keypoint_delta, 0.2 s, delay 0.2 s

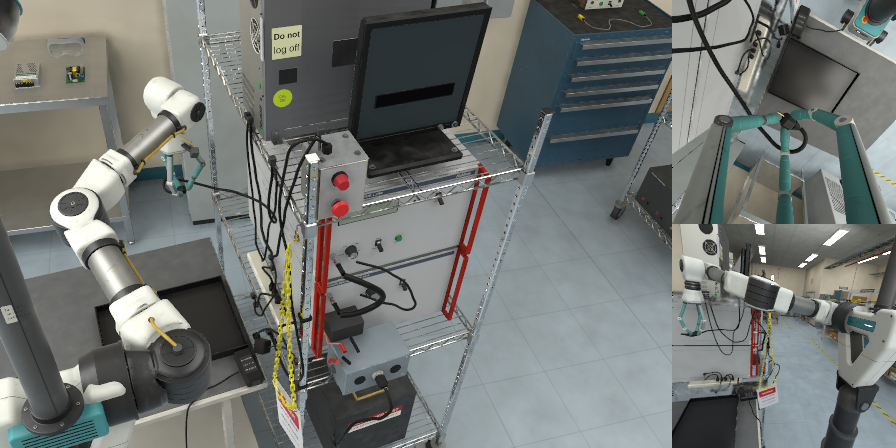R -333 1105 1329, 4 100 8, -95 6 -30, 16, tips 0 -11 197, 15 9 199, -12 9 199. Base. Camera 1608, 4 67 74, 100 -6 0

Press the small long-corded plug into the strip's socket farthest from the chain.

R460553503509496495537496526t501509497i470488488m527494489 B500500500
